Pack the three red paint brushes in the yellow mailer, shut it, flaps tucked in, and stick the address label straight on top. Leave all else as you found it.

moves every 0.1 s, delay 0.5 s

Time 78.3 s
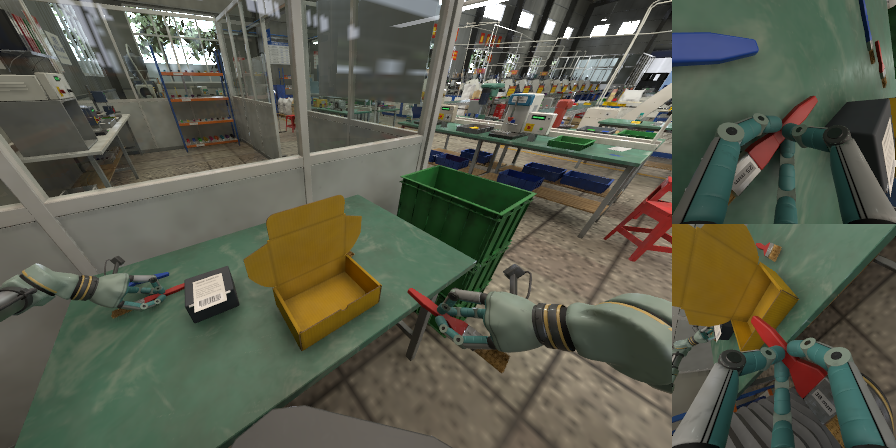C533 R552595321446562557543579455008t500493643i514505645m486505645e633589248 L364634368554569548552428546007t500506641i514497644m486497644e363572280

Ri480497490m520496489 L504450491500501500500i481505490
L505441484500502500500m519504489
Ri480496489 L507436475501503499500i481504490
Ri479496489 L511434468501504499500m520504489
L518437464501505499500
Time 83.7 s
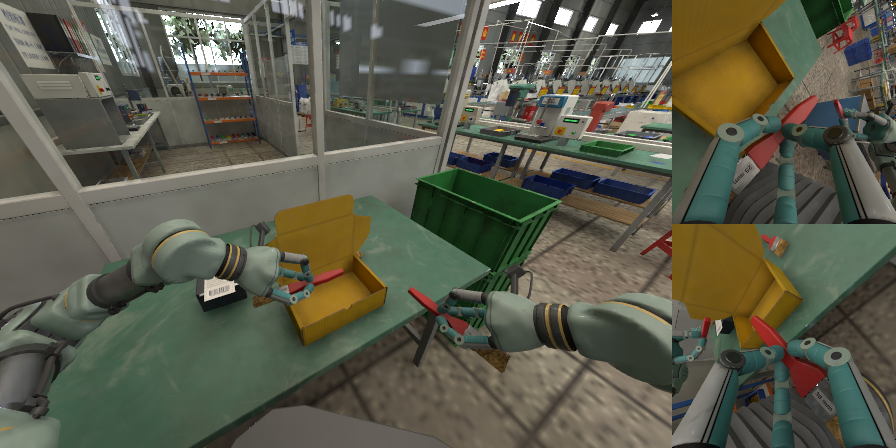C533 R552594321446562557543578455009t500492643i514505645m486505645e635589250 L483587336572561532556421524007t500506641i514496644m486496645e381582299

Rt501501499i482497490m518497490 B511441584
Rt501500500i482497491m518497491 B510444581
Rt501500500 Lm523503487 B509447576
Rt501501499i481496490m519496490 B508452570
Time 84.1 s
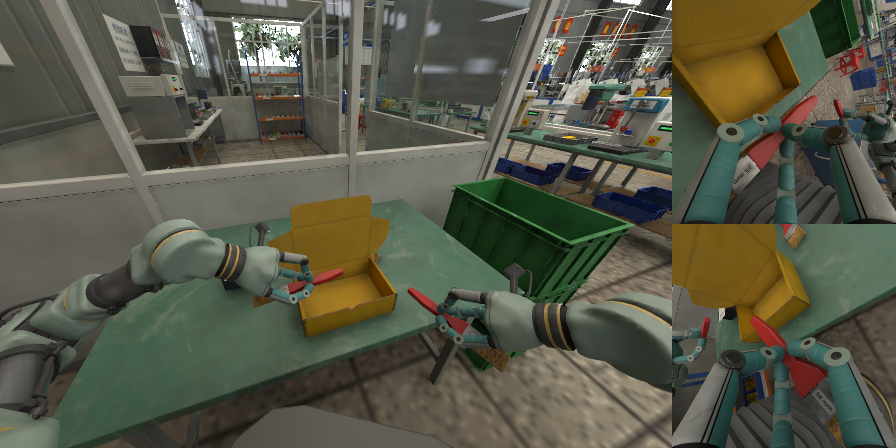C533 R552594322446562557543579455009t500492643i514505645m486505645e635589252 L482587337572562532557421524007t500506641i514496644m486496645e380582298

Rt501502499 B506457561
Rt501502499 B505465551
Rt501502499i480495489 B504472539
Rt501502499m520496489 B503481527
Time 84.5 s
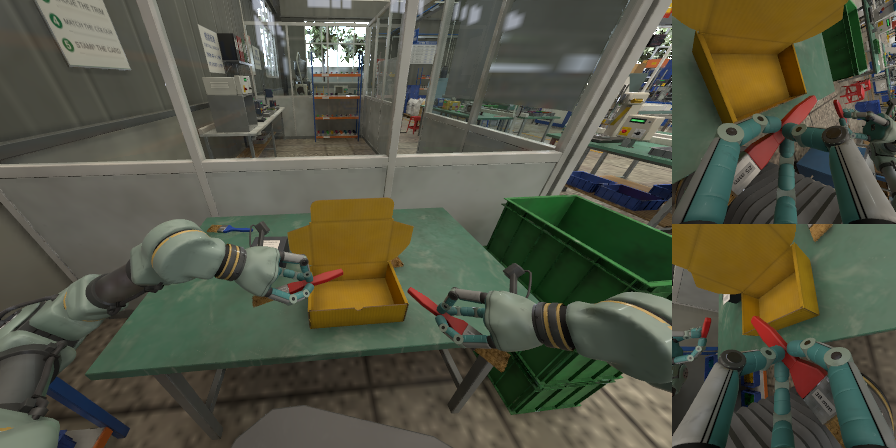C533 R552595322445562557543579455008t500492643i514505645m486505645e632589248 L482587337572562532557421524007t500506642i514495645m486496645e379583302

Rt501502499i480496489 B501490515
Rt501502499
Rt501502499
Rt501502499 L498499498
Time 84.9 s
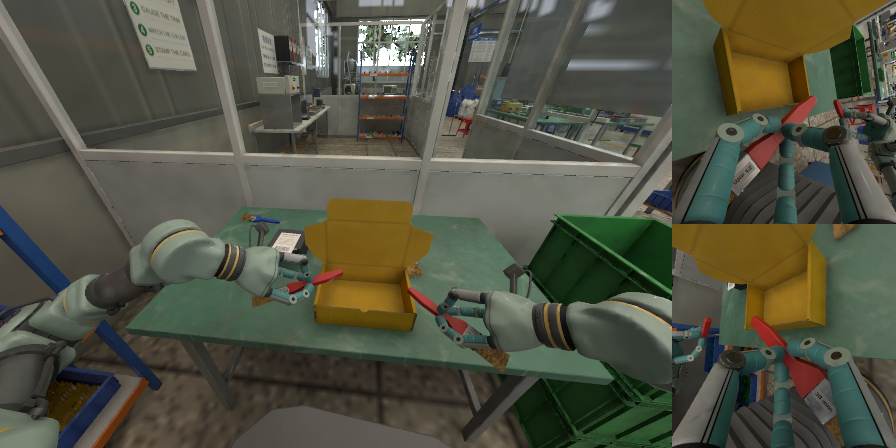C533 R551595321445562557543579455008t500493643i514505645m486505645e632589248 L482587336572562532557421524007t500506642i514495645m486496645e378582301

Rt501501499
Rt501501500m519496490
Rt501501500 Lt500501500
Rt501502499i479496488m520495489
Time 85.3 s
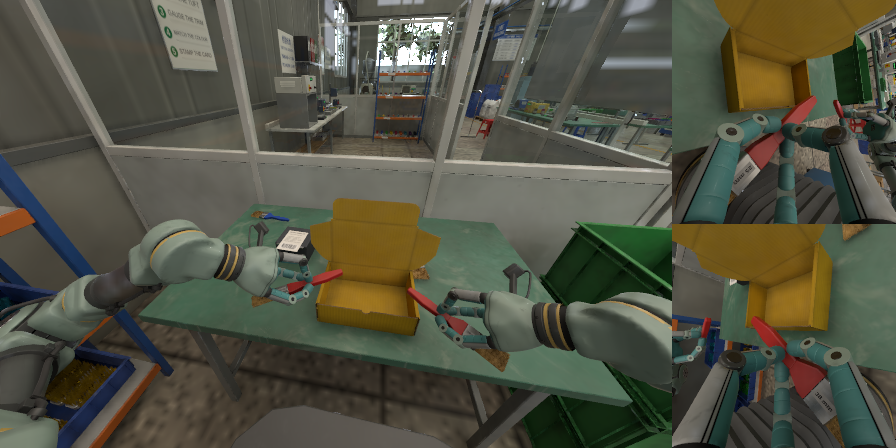C533 R551595321445562556543579455008t500493643i514504645m486505645e631589248 L481587336572562532557421525007t500506642i514495645m486496645e378582301

Rt501502499i480496489 Lm523502487
Rt501501499i481497490m519496490
Rt501501499 Li479503489
Rt501501499 Lm522502488
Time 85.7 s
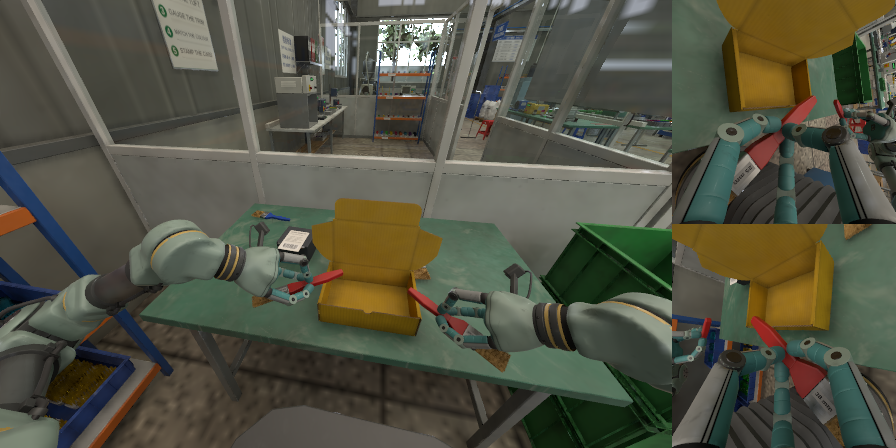C533 R552594321446562557543579455008t500493643i514504645m486505645e632589248 L482587336572562532557421524007t500506642i514495645m486496645e379582301

Rt501501500i479496489
Rt501503499i478495488m521495488
R498499501500499500500t501503499
R495500503500497499500t501503499i479496489 Lm523502488
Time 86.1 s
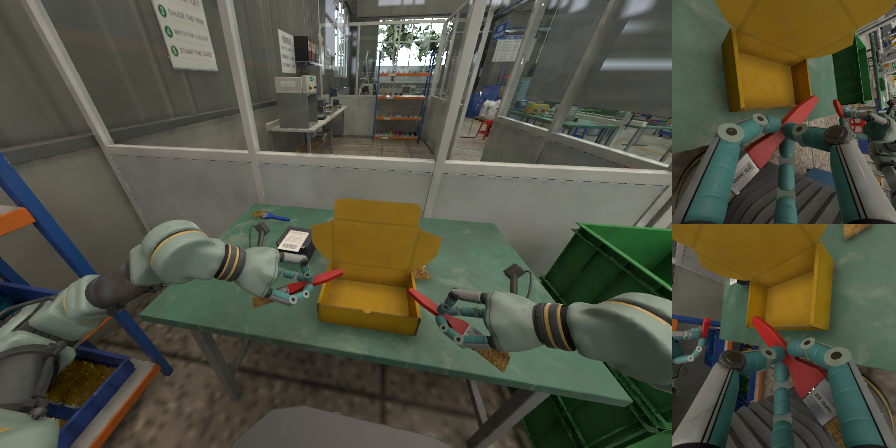C533 R552594321445562557543579455008t500493643i514504645m486505645e632589248 L482587336572562532557421524008t500507642i514496645m486496645e379582301

R489502510500493498500t501502499i480496489m520496489
R482504517500489496500t501501500i480497490
R474506524501485495500t501500499i481497490m519496490 Lm522502488
R468507529501481494500t501500500i481497491
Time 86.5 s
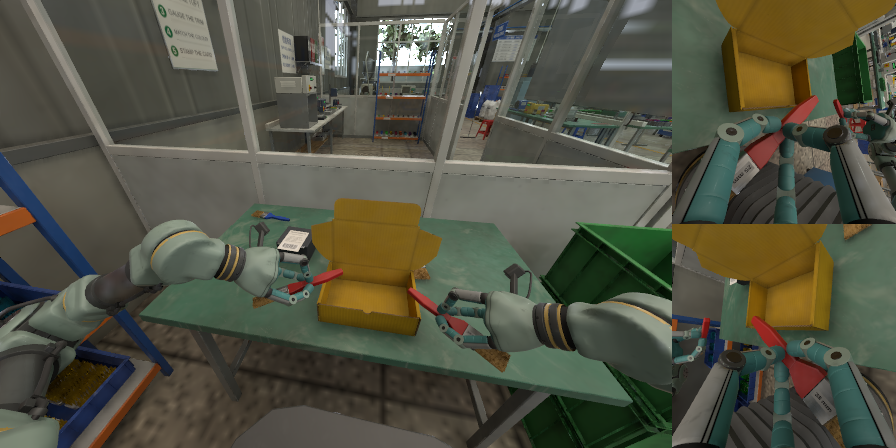C533 R552594321445562557543579455008t500493643i514504645m486505645e632589248 L482587336572562532557421524008t500507642i514495645m486496645e379582301

R464508533501479494500t501500500i482497491m518497491
R463508534501478493500t501501500i480496489m519496490 Lm523502488
R463508534502478493500t501502499i479496488m520496489
R463508534502478494500t501502499i479496489
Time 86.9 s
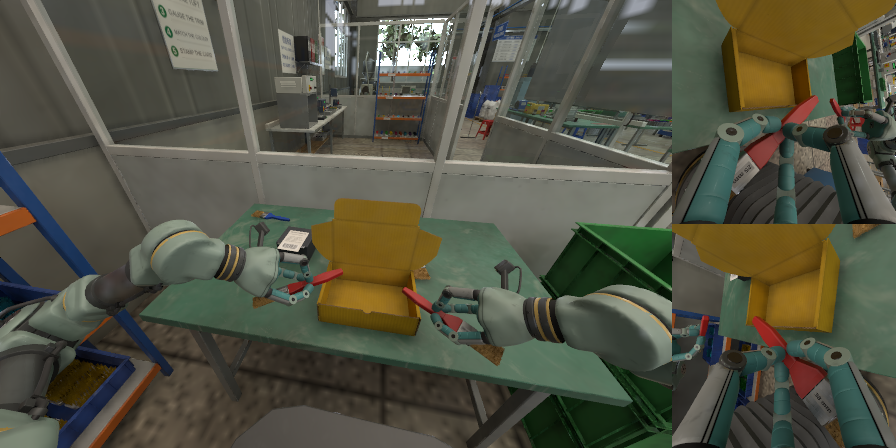C533 R549595324443563553547578458008t500493643i514504645m486505645e631589253 L482587336572562532557421524008t500507642i514495645m486496645e379582301

R463509534502478494500t501501499i481497490m519496490
R463509534503478494500t501501500 Lt500500501
R465508532503479494500t501501500
R468507530503480495500t501501500i479496489m520496490
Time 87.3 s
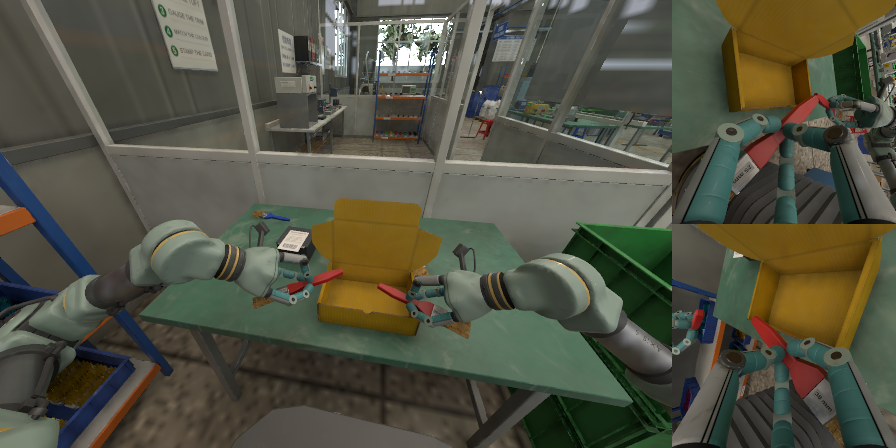C533 R538598334437567540560574470008t500492643i514504645m486505645e622590268 L482587336572562532557421524008t500507642i514495645m486496645e379582301

R474505524502484496500t501501499i481497490
R482503517502488497500t501501499m519496490 Lm522502488
R490501509t501500500i482498491
R496500504501497499500t501500500i481497490
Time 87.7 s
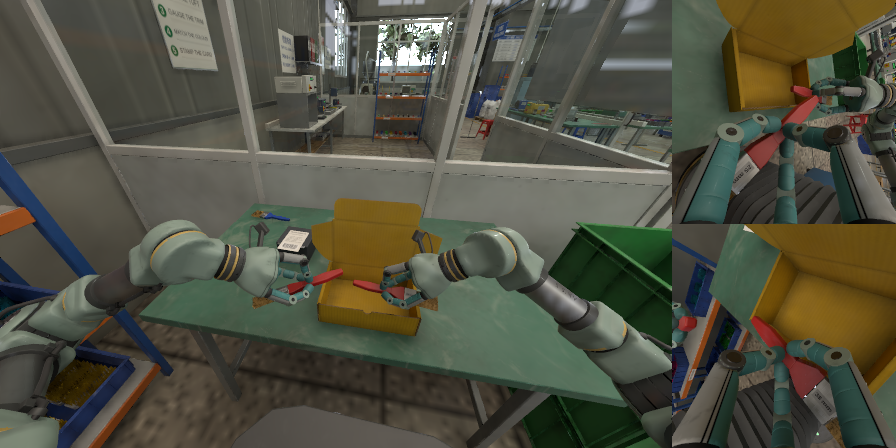C533 R526602345434570526570570488008t500493643i514504645m486505645e611587284 L482587336572562532557421524008t500507642i514495645m486496645e379582301

R499499500t501501500i479496489 Li480503489
Rt501502499m520496489 Lt500501500
Rt501502499
Rt501501499i481497490 Li479503489
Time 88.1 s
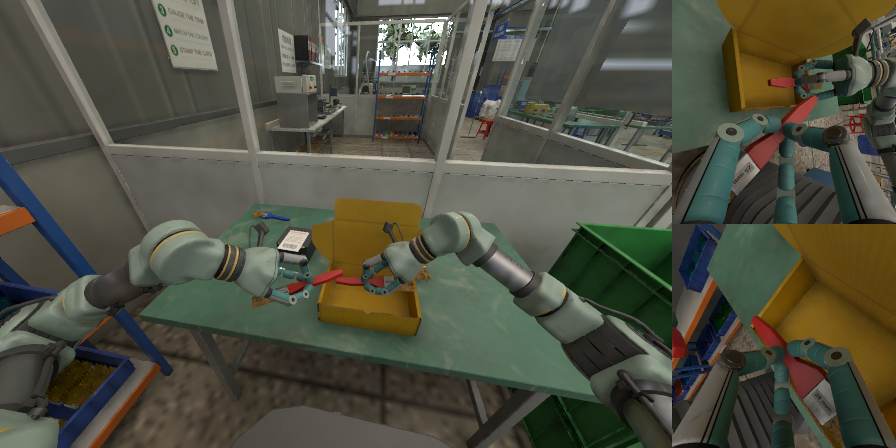C533 R518604353433573515574567503008t500493643i514504645m486505645e600582294 L482587336572562532557421524008t500507642i514495645m486496645e379582301

R501499499t501501500m519496490 Li478504488m523502487
R501503500t501501500 Lt500499500
R501509501t501501499i479496488m520496489 Li479503489m522502488
R501520503t501501499i480497490
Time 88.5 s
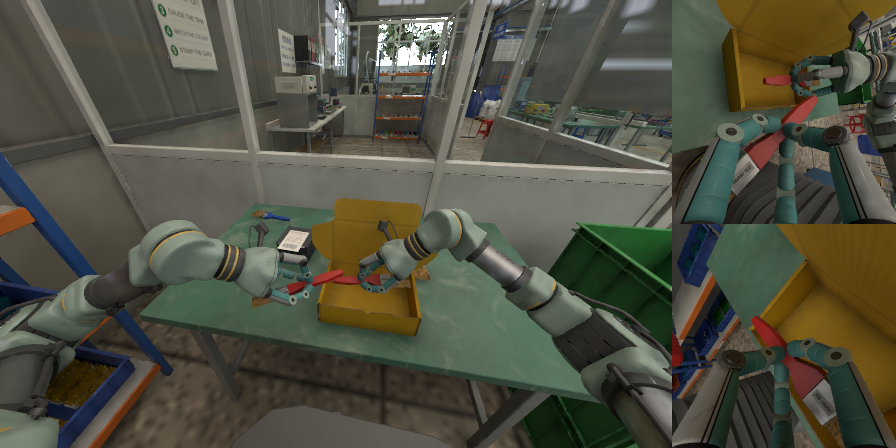C533 R516605355434574512575566506008t500493643i514504645m486505645e599582296 L482587336572562532557421524008t500507642i514495645m486496645e379582301

R501530505t501501500i481497491m519496490
R501539506t501501500i479496489m520496489
R501543507t501502499i478496488m521495488
R501541505t501502499i480497489m520496489e490523495
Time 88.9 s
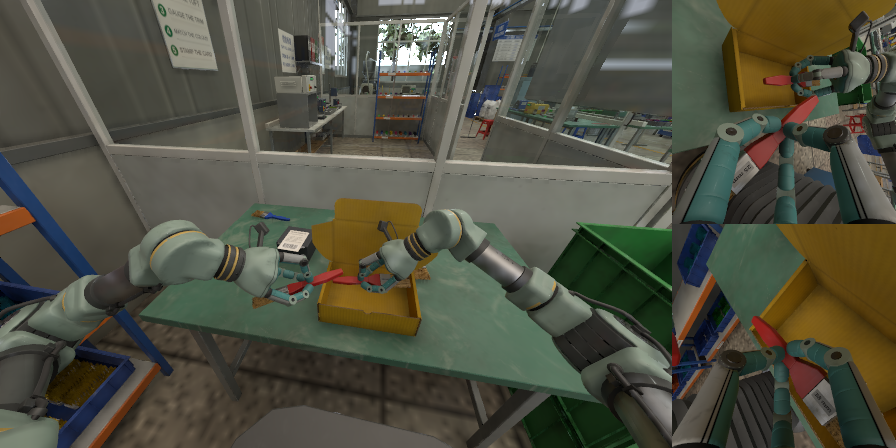C533 R516605355434574513575566506008t500493643i514504645m486505645e599582296 L482587336572562532556421524008t500507642i514495644m487496645e379582301

R501535503t501501499i481497490e490521496
R501528501t501500500m519496490
R501522500t501500500
R501518499t501501500i479496489
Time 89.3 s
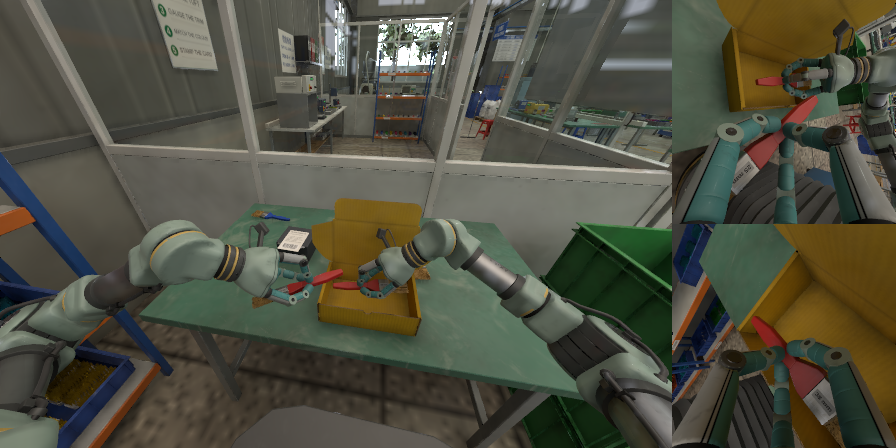C533 R516613356434574513575566506008t500493643i514504645m486505645e598586295 L482587336572562532557421524008t500507642i514495645m486496645e379582301

R501515499t501501499m520496489
R500511499t501501499
R500506499t501501500i481497490
Rt501501499i479496488
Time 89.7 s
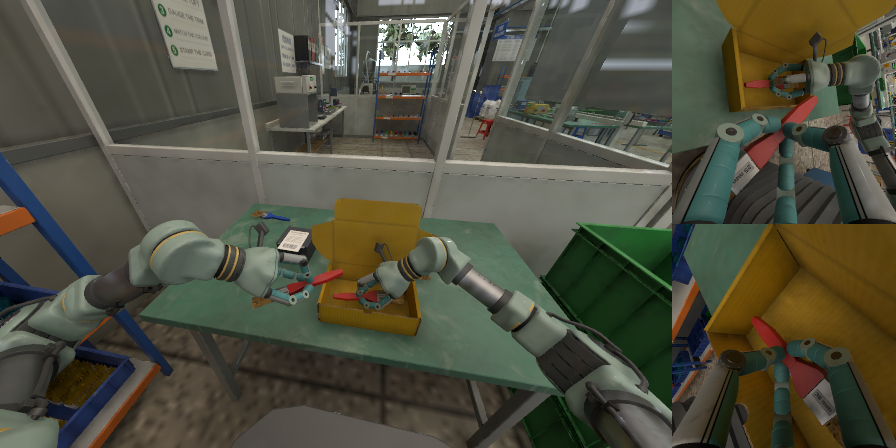C533 R516626358434574512575566506008t500493643i514504645m486505645e595593293 L482587336572562532556421524008t500507642i514495645m486496645e379582301

R501501498t501502499i478495487m521496488
Rt501503499 Lt500499499
Rt501503499
Rt501503499
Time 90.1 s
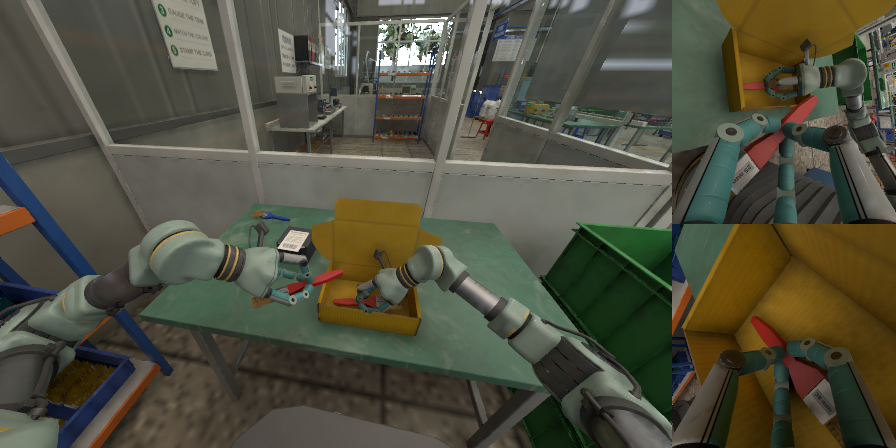C533 R516631358434574513575566506008t500493643i514504645m486505645e594596292 L482587336572562532557421524008t500507642i514495645m486496645e379582301

Rt501503499i479494488m520494489
Rt500501499i489498495m510498495
Rt500499500i500501500m500501500
Rt500498500i501501500m499501500
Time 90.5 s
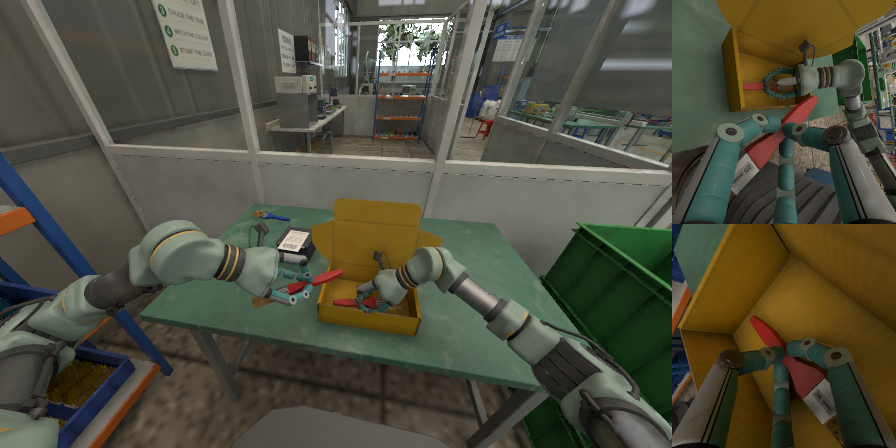C533 R516632358434574513575566507008t500492643i514504645m486504644e594596292 L482587336572562532556421524008t500507642i514495645m486496645e379582301

Rt500497500i502501500m498502500
Rt500496500i502502499m497504500
Rt500488502i507506500m491509502
Rt500482503i513511501m483514503
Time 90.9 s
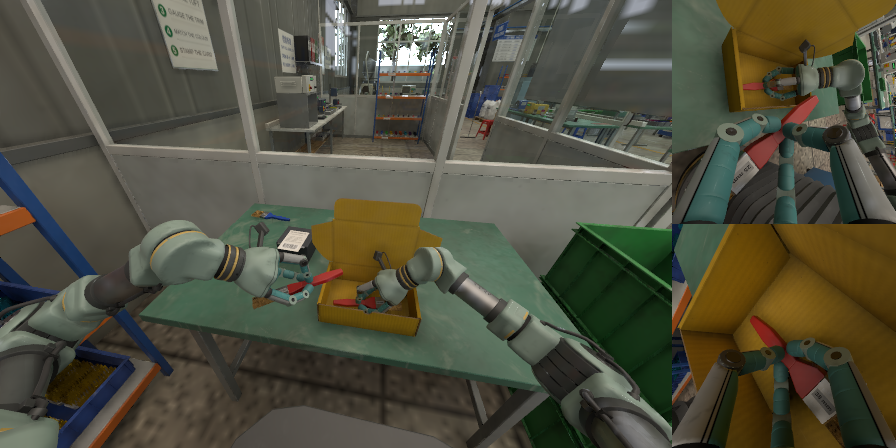C533 R516632358433574513575566506009t500492643i514504645m486504644e594596292 L482587336572562532557421524008t500507642i514495645m486496645e379582301

Rt500484503i510508502m481517504
Rt500490502i507507502m480518504
Rt500495501i504505501m481518504
Ri503504501m481519504
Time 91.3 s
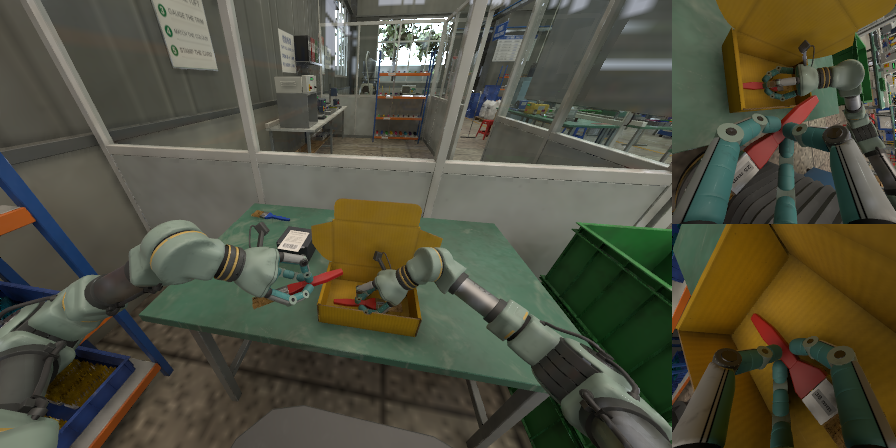C533 R516633358434574513575566506013t500489643i517506645m485503643e594596292 L482587336572562532556421524008t500507642i514495645m486496645e379582301

Ri503504500m481519504
Rm481520504
R501504497i501502500m481521504
R501503497m481522504
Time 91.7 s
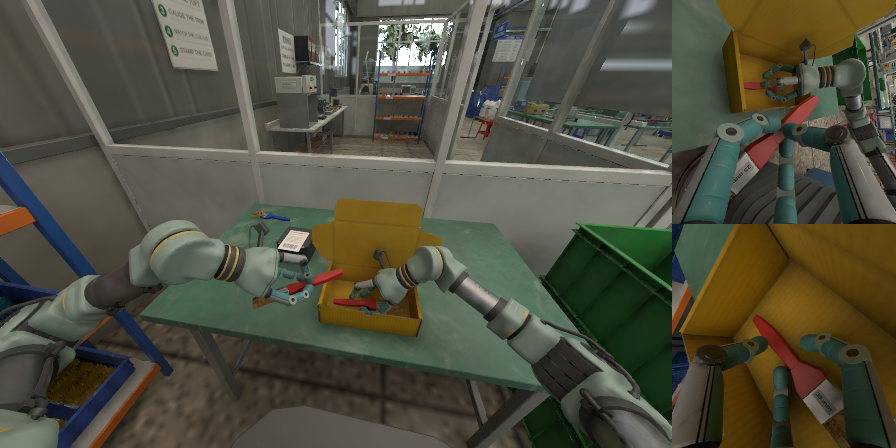C533 R516632359434574513575566507041t500470646i527514646m476508643e594596293 L482587336572562532556421524008t500507642i514495645m486496645e379582301

R501501497i500501501m480523504
R501493496i499499500m480524504
R501483495i498498500m481524504
R501468493m483523503
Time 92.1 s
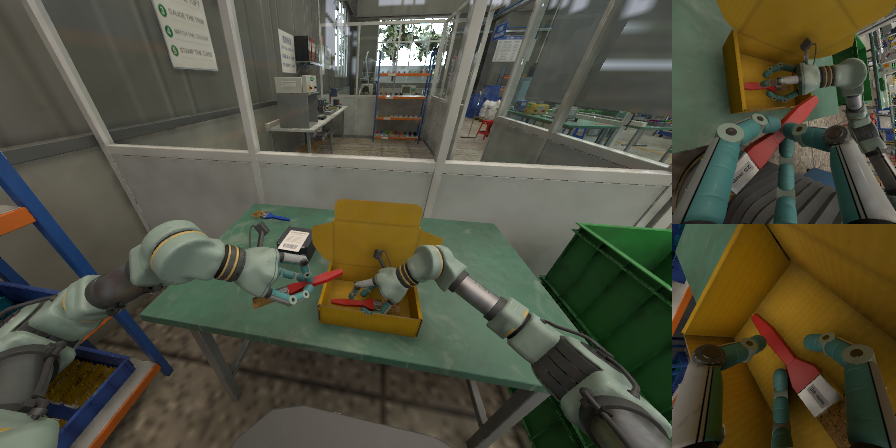C533 R516631359434574513575566506047t500469647i529517646m473510644e594595293 L482587336572562532556421524008t500507642i514495645m486496645e379582301

R501452491
R501439490m495509500
R502431490501501501500m512486499
R509431490500504501500m516481498 L504500500501501501500
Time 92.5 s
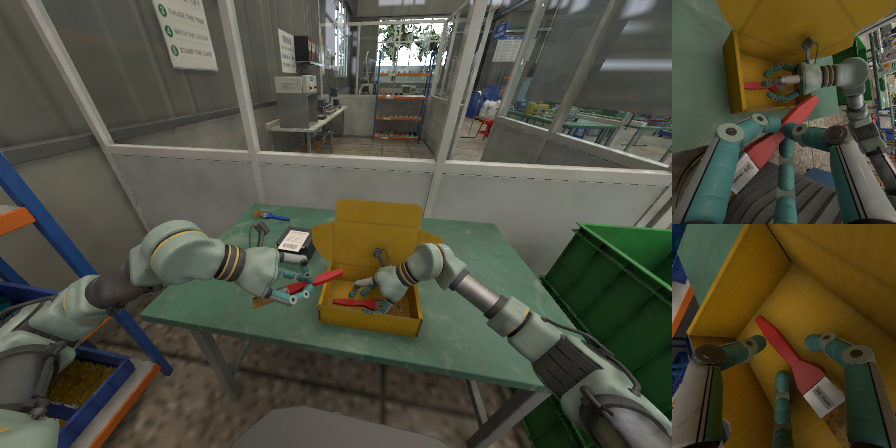C533 R516630359434574513575566506050t500469647i530518647m470515645e594595293 L482587336572562532556421524008t500507642i514495645m486496645e380582301

R519432491500507502500m514483498e518471499 L509502503501503501500
R528433492499510503500m508491498 L521507509502506503500
R533434492499512503500 L535512516504510504500
R535435492499513504500 L548517523506513506500
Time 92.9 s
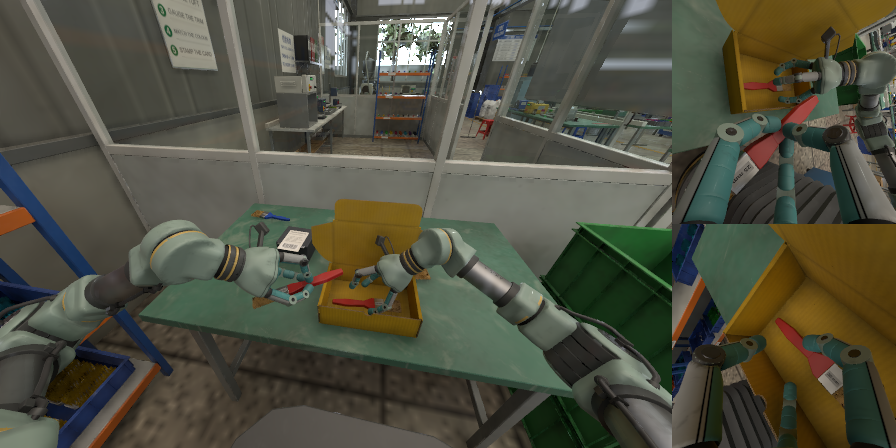C533 R516615356434574513575566506065t500469647i528517647m455536649e597588294 L482587336572562532557421524008t500507642i514495645m486496645e379582301

R535435493499514504500 L556521527507516507500
R537436495500514504500 L560523529507517507500
R539438499500515504500 L562524530507518507500
R544447508500515504500 L560523529507517506500
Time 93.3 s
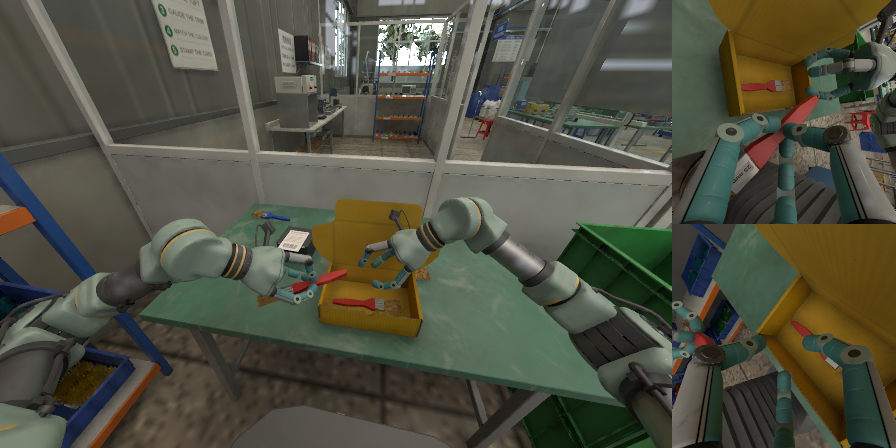C533 R522593354434573518574567500049t500469647i528517647m471517647e603578295 L486589338572562530559422521008t500507642i514495645m486496645e382583303

R549458519499516504500 L557521527508516506500
R553474531499516504500 L547517522507513505500
R553488540500515504500 L535513517505510504500
R553499546501515503500e498499502 L521507510503506502500
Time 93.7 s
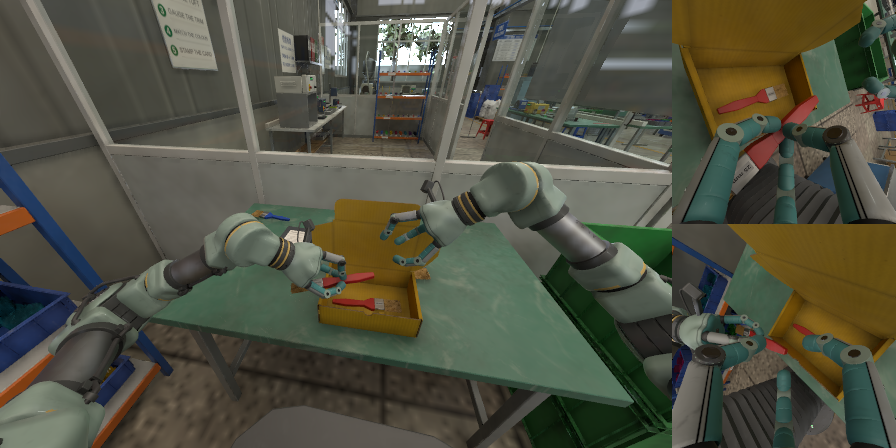C533 R533573352434570528570570488048t500469647i528517647m472516646e610568291 L503596346572566522566425505008t500507642i514495645m486496645e397586315

R551506548501514503500
R550508549501514503500
R549509549501514503500 L499499499
R550509550501514503500
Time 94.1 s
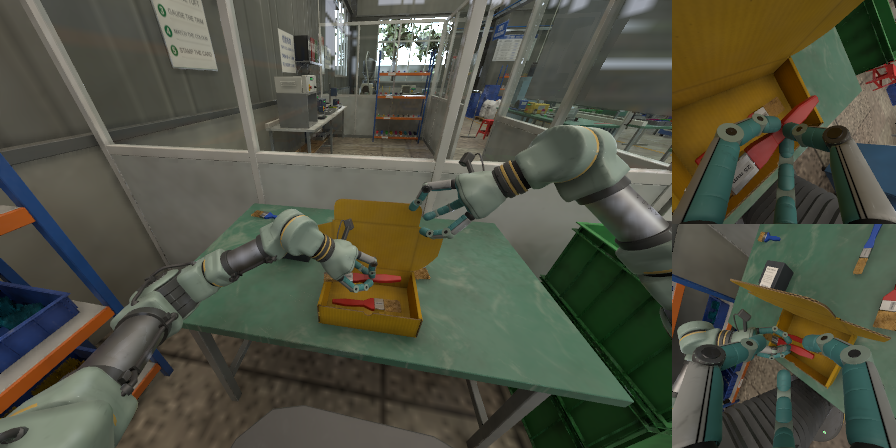C533 R548560359437567538564573476048t500469647i528517647m472516646e615560287 L520603355571569514571430487008t500507642i514495645m486496645e415587324

R550508549501514503500
R546514549501515503500
R540522549502516503500
R525536543502518503500
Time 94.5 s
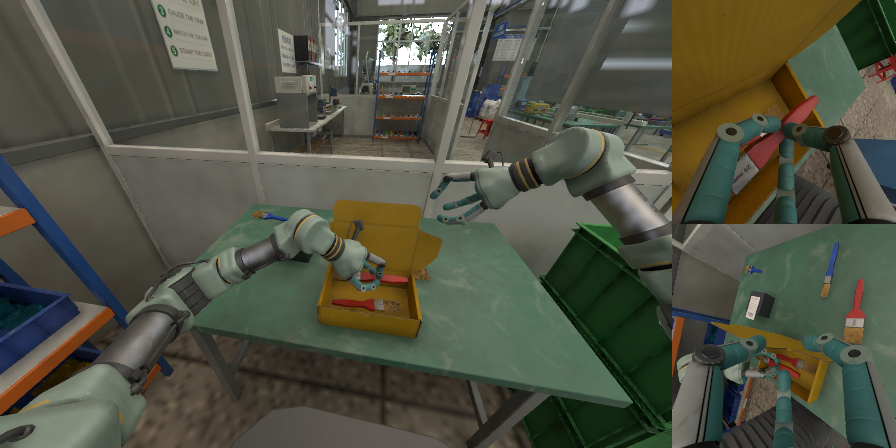C533 R565562375441565548556576467048t500469647i528517647m472516646e615560287 L524605357571570512571431483008t500507642i514495645m486496645e420587326

R507549535502518504500
R489559523502517504500
R476563515502516503500
R469564509503515503500e491560494
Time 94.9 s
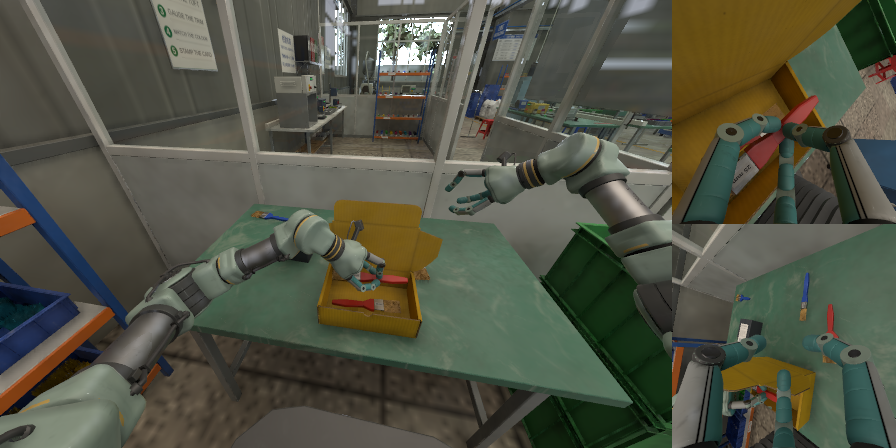C533 R582566392446562557547578459048t500469647i528517647m472516646e610557292 L524605357571570513571431483008t500507642i514495645m486496645e420587325

R466563506503514503500e486558495
R466562505502513503500e481554496
R469557505502512503500
R474547504502510503500
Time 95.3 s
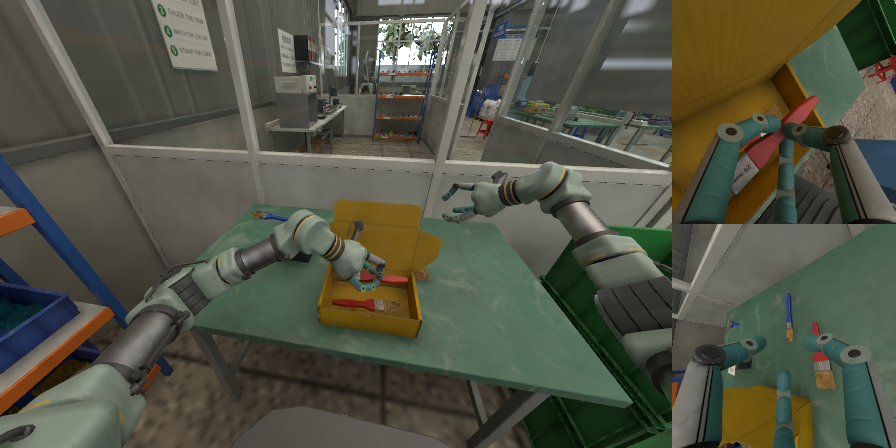C533 R585582404456559567536581453048t500469647i528517647m472516646e604563296 L524605356571570513571431483008t500507642i514495645m486496645e420587325

R481535502501508502500
R488521501
hold
R497503499
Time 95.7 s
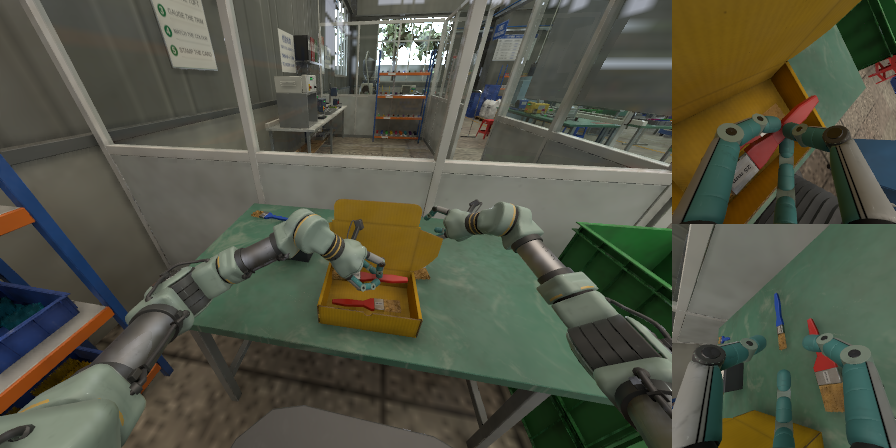C533 R575602407465556575525583450048t500469647i528517647m472516646e602581293 L524605356571570513571431483008t500507642i514495645m486496645e420586326

hold
hold
R499498498
hold
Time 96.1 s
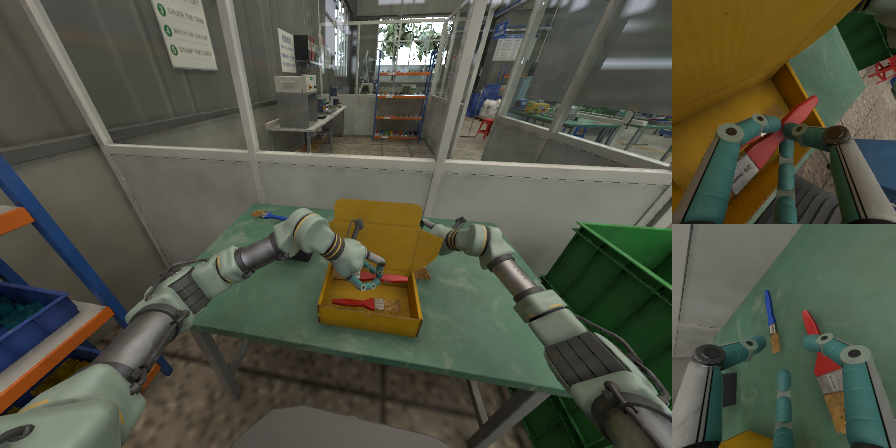C533 R569614408470555578519584449048t500469647i528517647m472516646e597591292 L524604356571570513571431483008t500507642i514495645m486496645e420586326

R499498498 L500500499
R500501499 L500503499
R501506501501501500500 L501508500
R502513503 L501518502
R503520506 L502527503
R504524507501501501500 L502536504
R504527507 L503539504
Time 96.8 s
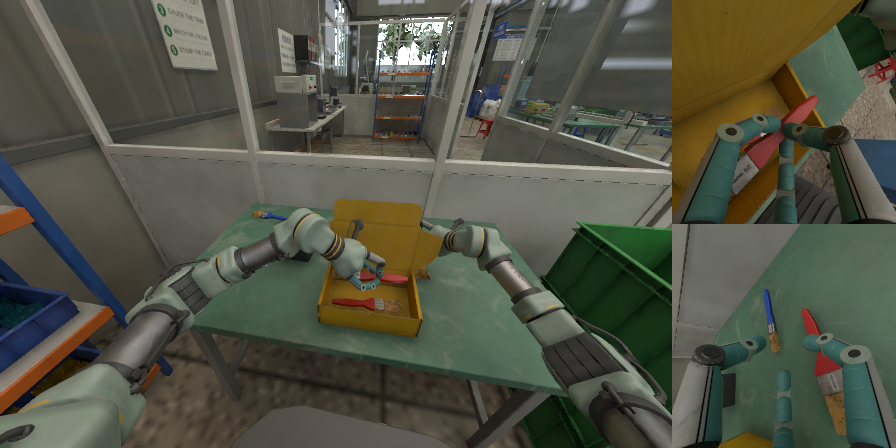C533 R569614408471555578519584449048t500469647i528517647m472516646e596592292 L524605356571570512571431483008t500507642i514495645m486496645e420586326

R502525505 L502536504
R501522503501501500500 L501530502
R500518502 L500524500
R499514501 L500519499501499500500
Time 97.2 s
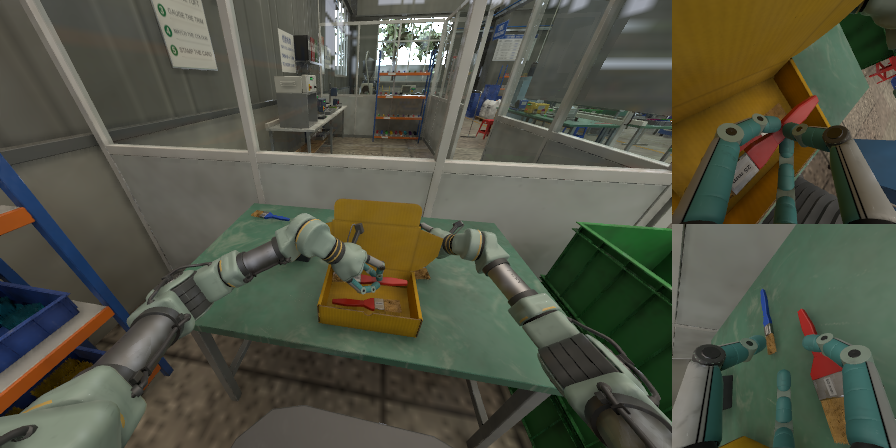C533 R570618409471554579519584449048t500469647i528517647m472516646e595593293 L525609357571570512571431483008t500507642i514495645m486496645e421589325

R499510500 L500516499
R499507499 L500513499
L500510499
L500507499
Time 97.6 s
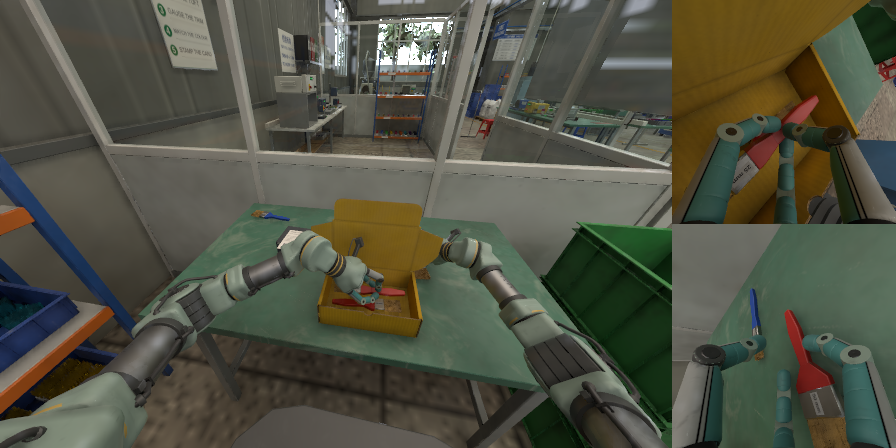C533 R571626412471553579518584449048t500469647i528517647m472516646e591595294 L525622359571570512571431484008t500507642i514495645m486496645e421595322

Lt501500500
Rm500502501 Lm521502489
Lt501499500
Ri500503501m500503501 Li479504488
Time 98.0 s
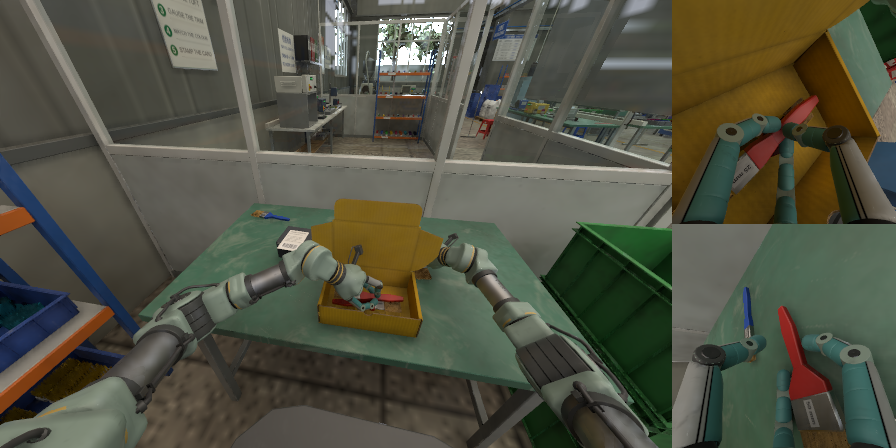C533 R571631413472553580518585450047t500469647i528515646m472515646e588597295 L526628359571570513571431484008t500507642i514495645m486496645e422599320

Li478504488
Rt500501500i499503501m501503501 Li480506489m520502490
Rt500509500i492497500m509497500 Lt500499500i490502496m509502496
Rt500512500i489495500m511495500 Lt500501500i500499500m500499500
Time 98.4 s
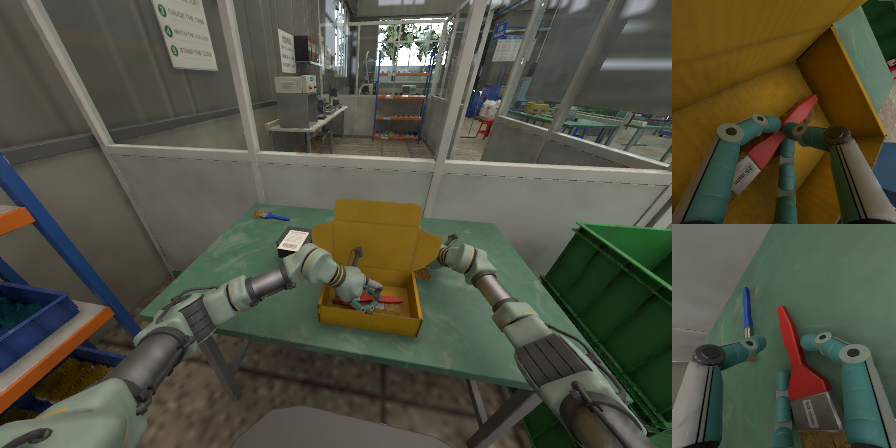C533 R571631413472553580518585450046t500469647i528514646m472514646e588597295 L526629359571569513571431483008t500507642i514495645m486497644e422599320

R500502498t500512500i488495500m512495500 Lt500502500i501499500m499499500
R500501497t500504500i498500499m502500499 L500499498t500503500i502499500m498497500
R500501497t500501498i496499497m504498497 L500497498t500504500i502499499m496496501
R500502496t500505496i490495494m510495494 L500495498t500512502i507495500m491491502
R500503496t500517492i479489489m521489489 L500488498t500515503i510491501m486487503
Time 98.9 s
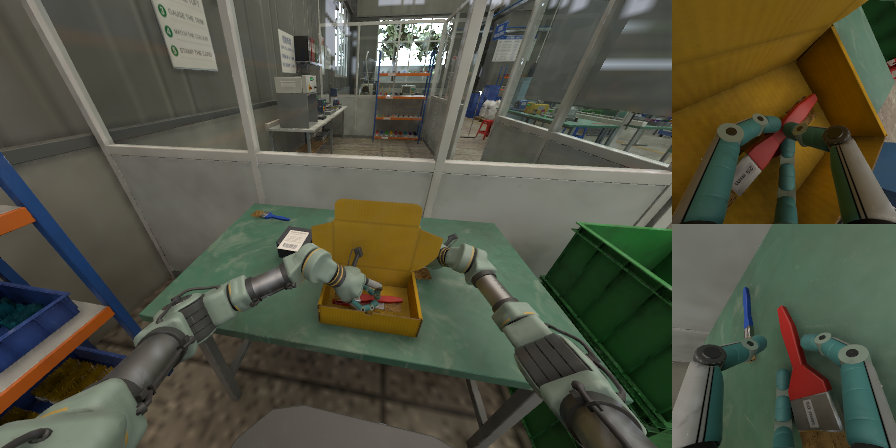C533 R571631413472553580518585450043t500471647i526514647m474514647e588597295 L526629359571569513571431483008t500508642i514495645m486498644e422599320

R500503496t500515494 L499479497t500513503i507493501m485486503
R500502497 L499465494t500508502i503496501m487486503
R500501497t500502500 L499451492m495493502
R500502497 L495442490497498499500t500503501m503500501
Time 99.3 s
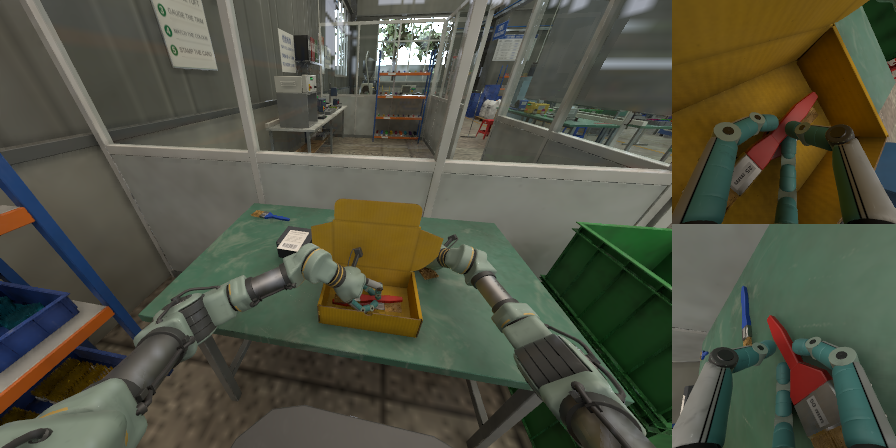C533 R571632413472553580518585450023t500481646i518509646m482509646e588597295 L526629359571570513571431484013t500511642i517494645m485498643e422599320

L488443490494495499500m505504500e493475509
R500499498t500503498 L479453492489491497500
R499494498i482498492m518498492 L473468496486488497500
R499484498 L469481498483485496500
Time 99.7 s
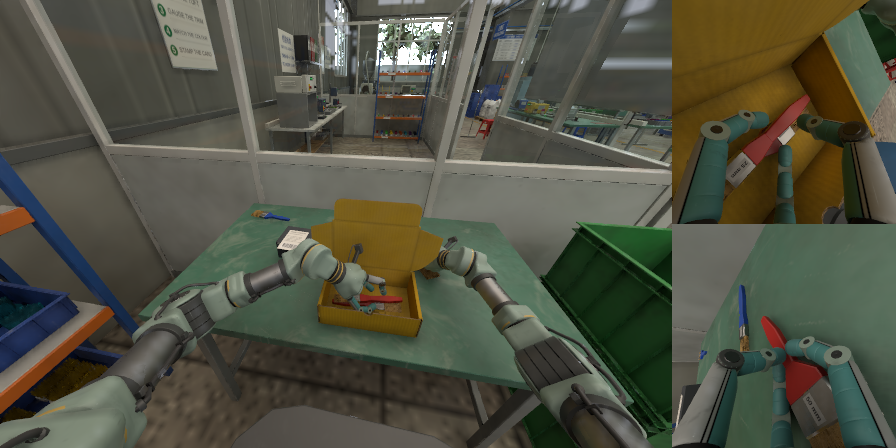C533 R571633412472553580518585450007t500494640i514502643m486502643e588598294 L525626359570570513571431484040t500525645i525486646m473486646e421597321

R499472499 L467488499482484496500
R500456497501498499500t500502499i481496490m518496491 L466491499481484495500
R501444492500496499500 L466491499481484496500
R504434485500494498500 L466492500481484496500
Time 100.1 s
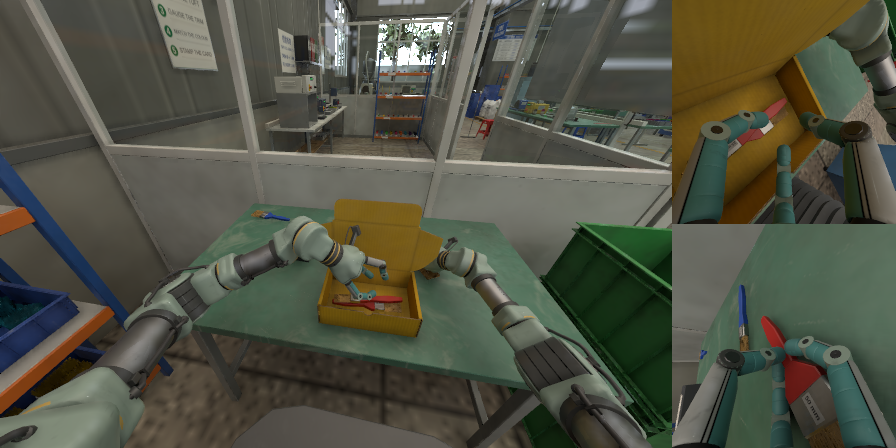C533 R571634412472553580518585450007t500493641i514501644m486501643e588598294 L523609356571570513571430488043t500529647i525486646m473484647e419589324

R506429479500492497500e529472496 L467491500481484496500
R507428474500490496500i481497490 L467491499481484496500
R508429472500489496500 L467491500482484496500
R508430471499489496500m518496490 L468490501482484496500
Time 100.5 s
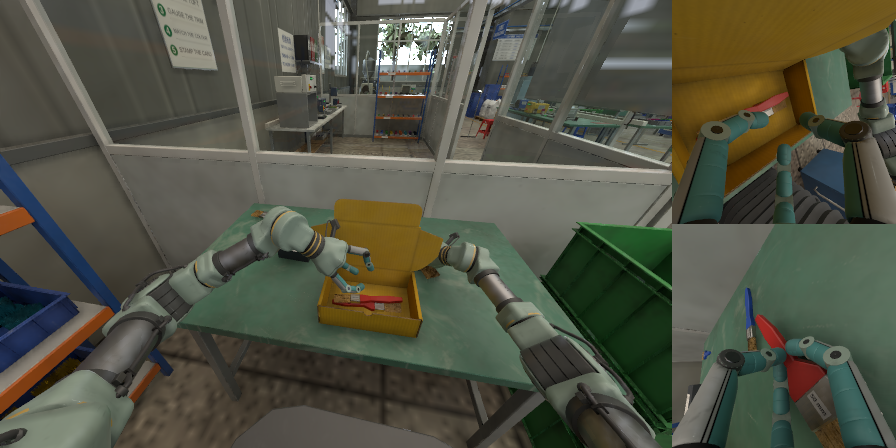C533 R571628412471553580518585450007t500494640i514502644m486503644e590596294 L512602355572569512567427516042t500529647i525486646m474485647e411588321

R508431471499489496500t500501500 L469490503481484496500
R508431471499489496500 L470488506481484497500
R508431471500489496500 L471487508480484497500
R508431471500489496500 L473485510481484497500
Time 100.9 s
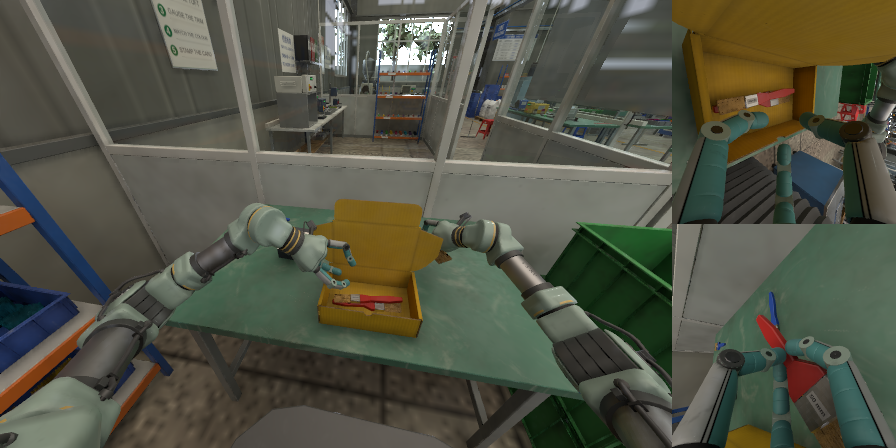C533 R572607407467554578524584452007t500494640i514502644m486503644e600588292 L501600356573568510558431543042t500529647i525486646m474485647e403589317

R508431471500489496500 L475483512481484497500
R504432469499488495500 L476481514481485497500
R499435465499488495500 L477480516481485497500
R490441460500488495500e506465496 L478480517481485496500
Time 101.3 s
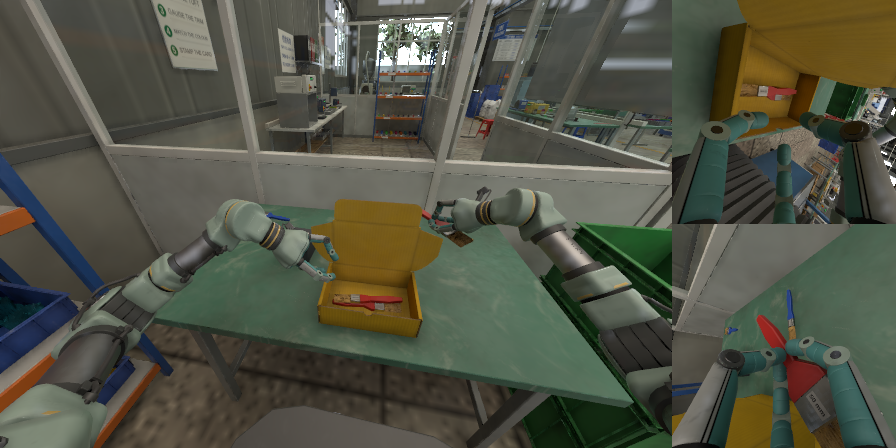C533 R575585398461556573534582454007t500494641i514502644m486503644e610576289 L491597357574567510545440566042t500529647i525486646m474485647e397588314

R479449455500487495500 L479481518481484497500
R467461451500487495500 L482481518480484497500
R459470449500488496500i480497489m519497490 L485481518480484497500
R452484450500488496500 L490482518480485497500
